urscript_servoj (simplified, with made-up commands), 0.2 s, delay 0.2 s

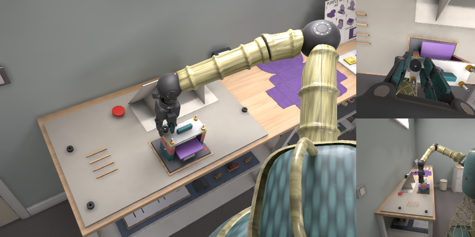R joints 125 49 47 121 -78 -66 81, 627 -227 181, 0 0 -100, -33 -94 0, 34. Torso joints 727. Base. Camera 130 248 1097, 43 -46 -78, -65 -76 10
servoj([2.1793, 0.8536, 0.8165, 2.1161, -1.3637, -1.1508, 1.4075])
rq_move(178)
set_torso([0.727])
set_base([0.000, 0.000, 0.0000])

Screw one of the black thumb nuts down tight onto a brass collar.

servoj([2.1392, 0.8773, 0.8681, 2.1149, -1.3819, -1.1846, 0.5708])
set_base([0.000, 0.000, -0.0001])
